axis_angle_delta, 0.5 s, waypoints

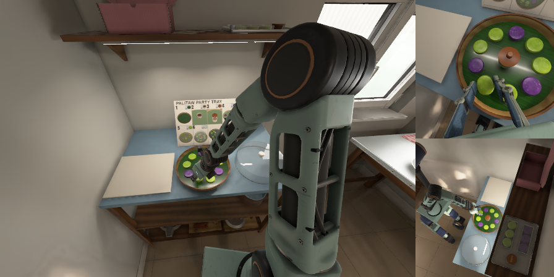R 405 238 54, 27 30 -91, 74 -68 0, 47. Camera 3 144 673, 74 8 -66, 11 -99 0

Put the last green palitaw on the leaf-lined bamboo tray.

position: 0.0 0.0 -0.9; rotation: -0.78 0.15 -0.61 0.1; gripper: 4.7
